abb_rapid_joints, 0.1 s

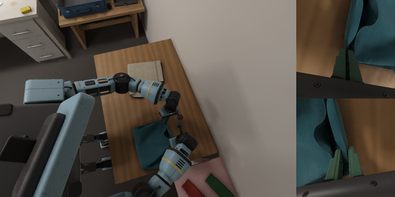R joints 107 5 -88 44 96 -84 -59, 617 -46 850, -15 17 -97, 98 13 -12, 12. L joints 96 15 -67 55 88 -89 -43, 600 77 854, -20 -36 -91, -96 -13 26, 3. Torso joints 411. Base. Camera 446 -76 1763, 8 34 -94, 98 -21 0
T_ROB_R: MoveAbsJ [106.7,5.0,-88.2,43.9,95.9,-84.3,-59.4], vmax, fine, tool0;
T_ROB_R: g_MoveTo 11.8;
T_ROB_L: MoveAbsJ [96.3,14.8,-67.0,54.9,88.5,-89.4,-43.4], vmax, fine, tool0;
T_ROB_L: g_MoveTo 3.3;
Set_torso [411.3];
Set_base [0.0,0.0,0.0];

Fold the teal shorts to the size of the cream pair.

T_ROB_R: MoveAbsJ [105.3,5.4,-88.5,44.7,93.4,-79.9,-59.1], vmax, fine, tool0;
T_ROB_R: g_MoveTo 6.9;
T_ROB_L: MoveAbsJ [95.6,13.9,-67.5,52.6,86.4,-86.6,-45.8], vmax, fine, tool0;
T_ROB_L: g_MoveTo 6.0;
Set_base [0.0,-0.1,0.0];
